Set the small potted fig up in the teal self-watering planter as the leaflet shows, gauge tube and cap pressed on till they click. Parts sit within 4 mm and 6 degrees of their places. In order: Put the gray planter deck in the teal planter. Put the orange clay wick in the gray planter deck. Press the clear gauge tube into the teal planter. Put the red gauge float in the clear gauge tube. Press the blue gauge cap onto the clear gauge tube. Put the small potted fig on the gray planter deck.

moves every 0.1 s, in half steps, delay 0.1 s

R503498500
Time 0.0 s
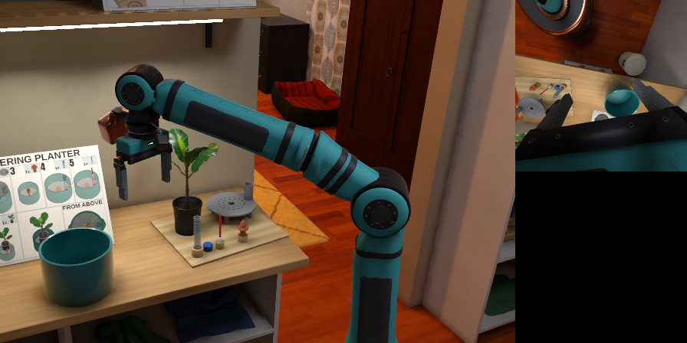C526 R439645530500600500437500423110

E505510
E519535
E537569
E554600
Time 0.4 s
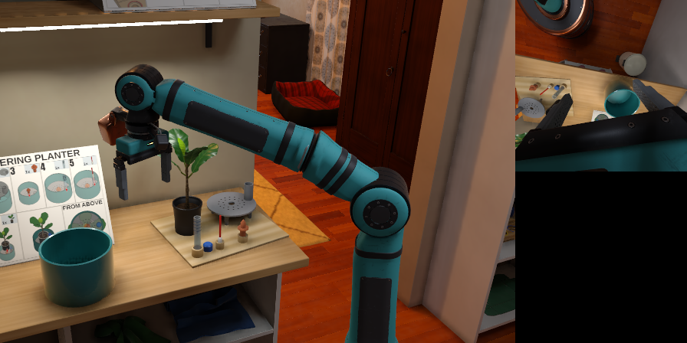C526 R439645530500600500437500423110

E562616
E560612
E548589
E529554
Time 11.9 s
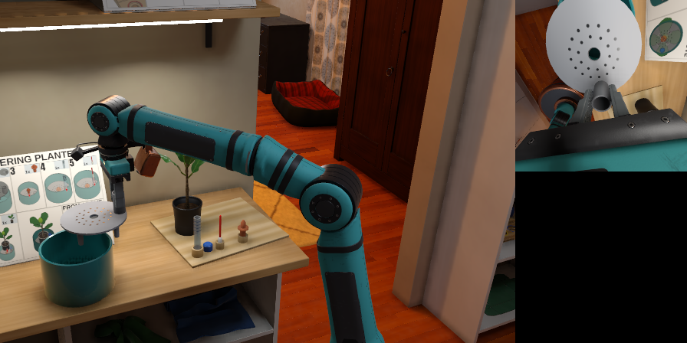C526 R411673562501600501453500588029

R461524488
hold
hold
hold
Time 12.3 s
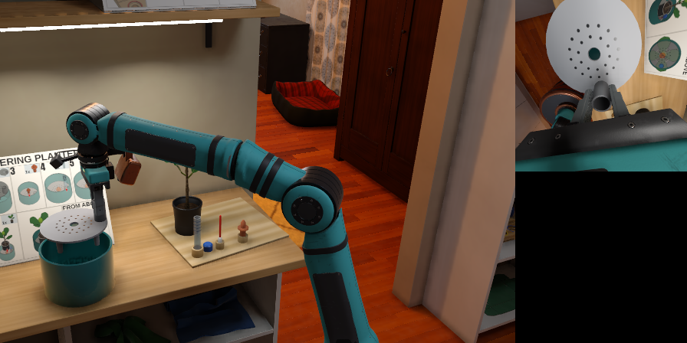C526 R401677560500600501453500588029

hold
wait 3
R505498503
hold
R507496504
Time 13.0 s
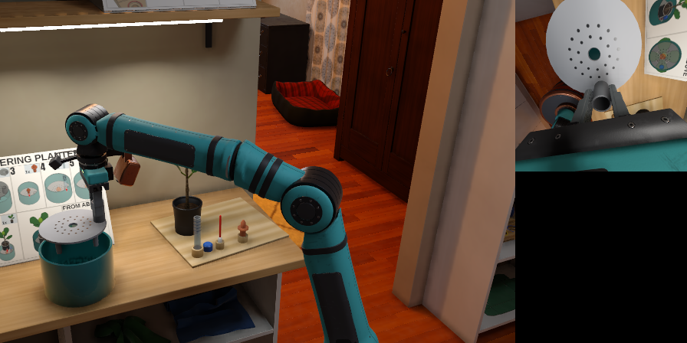C526 R401678560500600500453500588029

R505496503499500502500
hold
hold
hold
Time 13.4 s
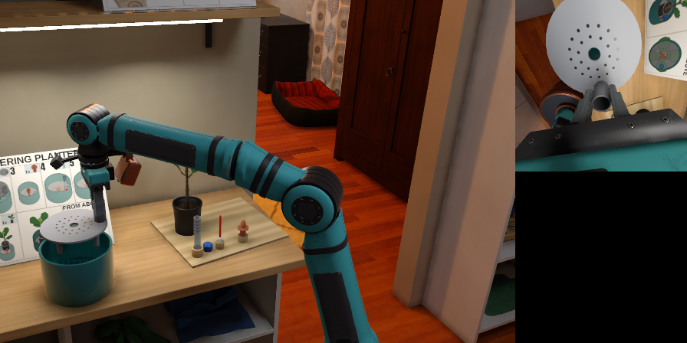C526 R402678560500600500453500588029

R503514499
R501532498
R501554498
R500566500
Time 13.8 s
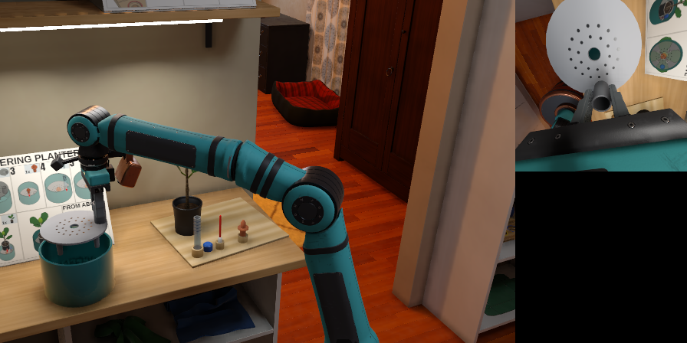C526 R401680560500600500453500588029

R502576501
R502584501
R503588499
R503590499
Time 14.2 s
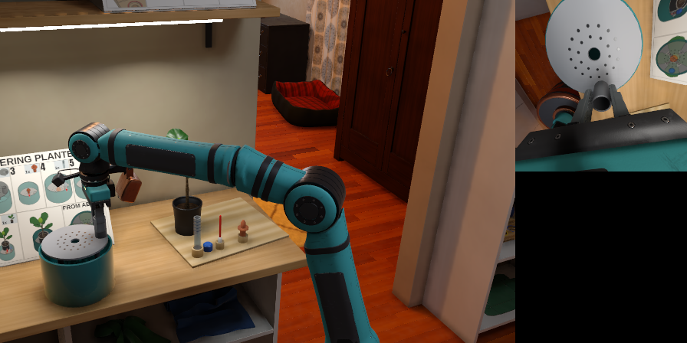C526 R401691560500600500453500588029

R503586499
R504580500
R504566500
R504552500
